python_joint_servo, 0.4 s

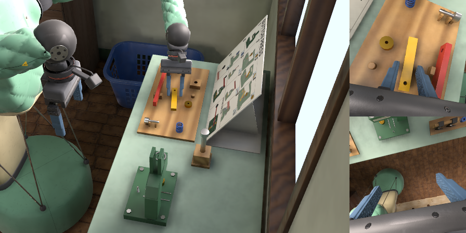R joints 8 119 16 119 128 -96 33, 505 -466 371, 0 0 -100, 0 -100 0, 110. L joints 88 46 -91 119 -86 54 -11, 678 19 31, 7 -56 -82, -99 -14 1, 34. Torso joints 506. Base. Camera 869 -1140 1122, -11 69 -72, 98 19 3
right.servo_j([0.148, 2.084, 0.285, 2.077, 2.228, -1.667, 0.577])
right.gripper.move(0.110)
left.servo_j([1.533, 0.800, -1.584, 2.072, -1.503, 0.950, -0.190])
left.gripper.move(0.034)
torso.move(0.506)
base.move(0.000, 0.000, 0.000)

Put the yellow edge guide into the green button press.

right.servo_j([0.148, 2.083, 0.284, 2.078, 2.227, -1.666, 0.577])
left.servo_j([1.529, 0.800, -1.582, 2.073, -1.508, 0.942, -0.189])
left.gripper.move(0.000)
